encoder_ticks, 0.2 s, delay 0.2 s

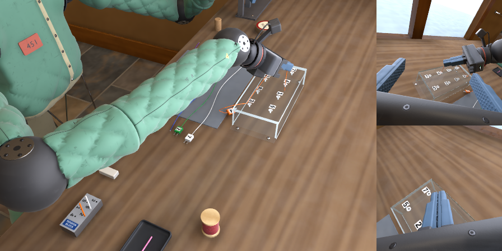R joints 96 29 -94 105 61 -38 -143, 841 135 118, 52 66 -55, 80 -59 6, 0. L joints 32 50 -5 123 -100 56 2, 745 304 219, 69 -69 -22, -68 -72 12, 110. Torso joints 462. Camera 972 -716 709, -33 65 -69, 91 40 -5
3135,2383,979,3238,2740,1621,418,0,2413,2619,1988,3446,909,2687,2073,110,462

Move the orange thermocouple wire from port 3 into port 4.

3143,2364,948,3246,2669,1570,417,0,2413,2619,1988,3446,909,2687,2073,110,462
